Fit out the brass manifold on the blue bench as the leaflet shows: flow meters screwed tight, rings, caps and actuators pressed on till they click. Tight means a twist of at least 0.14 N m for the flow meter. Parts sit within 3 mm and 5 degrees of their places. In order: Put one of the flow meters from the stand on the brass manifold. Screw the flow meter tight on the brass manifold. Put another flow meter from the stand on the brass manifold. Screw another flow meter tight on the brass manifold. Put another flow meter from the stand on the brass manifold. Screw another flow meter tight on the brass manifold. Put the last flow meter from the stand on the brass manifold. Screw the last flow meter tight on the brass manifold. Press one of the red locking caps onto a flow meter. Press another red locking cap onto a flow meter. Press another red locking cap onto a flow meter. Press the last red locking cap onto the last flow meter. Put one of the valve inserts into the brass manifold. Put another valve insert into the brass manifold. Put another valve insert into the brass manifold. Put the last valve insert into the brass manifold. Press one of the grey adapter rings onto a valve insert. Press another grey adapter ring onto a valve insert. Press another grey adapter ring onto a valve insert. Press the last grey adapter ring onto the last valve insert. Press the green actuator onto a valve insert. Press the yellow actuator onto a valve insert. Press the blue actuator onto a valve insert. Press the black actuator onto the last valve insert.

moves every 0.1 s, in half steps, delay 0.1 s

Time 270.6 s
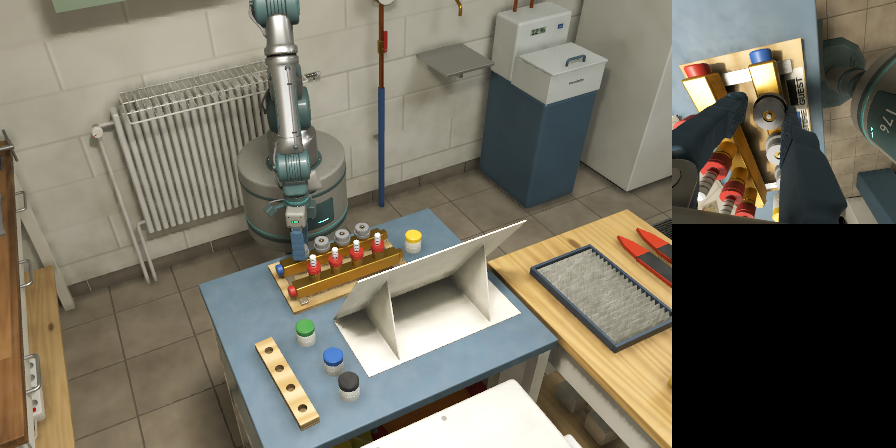C539 R465762551500600501505499600045e459616600

R501468504
R500450500
R498450488500502500500
R498460472
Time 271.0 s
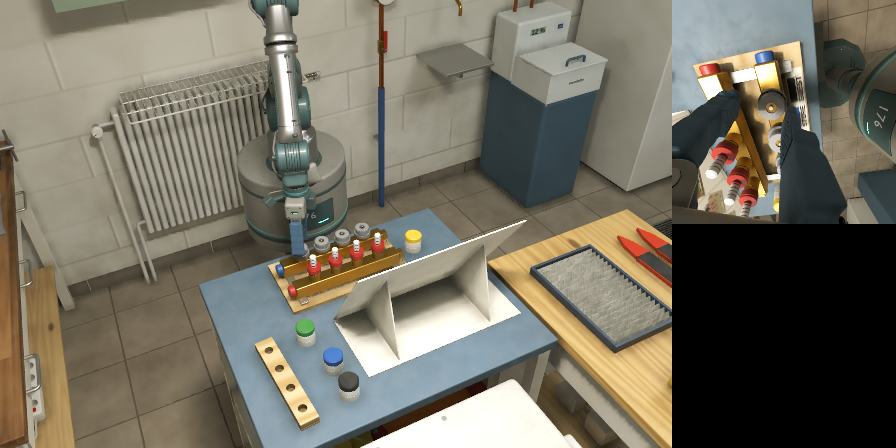C539 R465753551500600500505500600053e458613607

R497472446
R496480424500496502500
R493488404501476504500
R493494392499458506500
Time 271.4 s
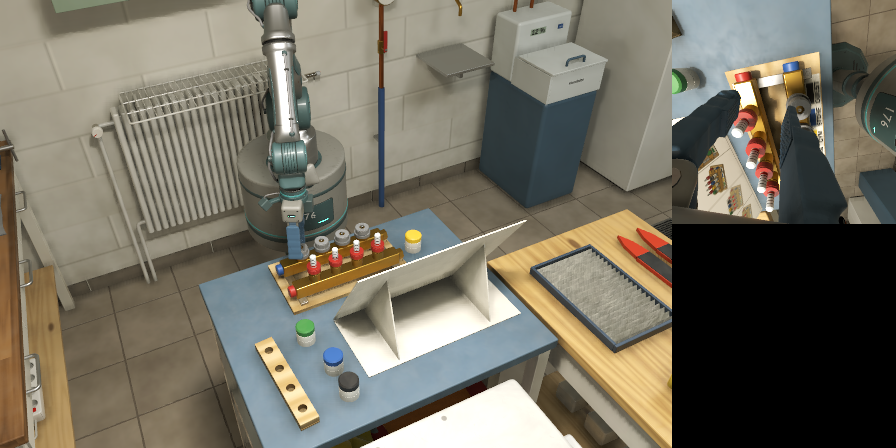C539 R464749535499600500498500600053e458616600

R499506387498460502500
R505518390500470500500
R510528394500474498500
R514532397497472496500
